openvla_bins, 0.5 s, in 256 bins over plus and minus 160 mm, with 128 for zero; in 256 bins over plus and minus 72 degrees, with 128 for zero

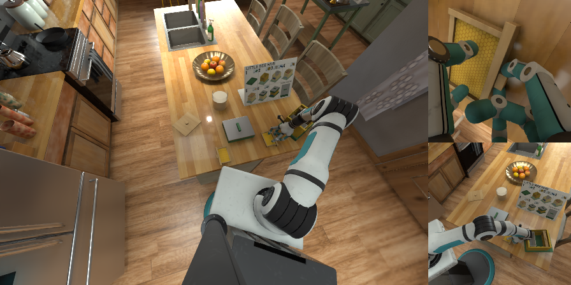R 457 -43 1062, -37 47 80, 87 48 12, 46, tips 0 -53 146, 17 -6 149, -13 -17 93, -11 15 149, -51 -16 147. Base. Camera 968, 0 -42 -91

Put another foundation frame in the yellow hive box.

129 86 84 129 137 131 50 128 128 128 132 123 130 128 128 128 123 129 130 128 128 128 128 128 128
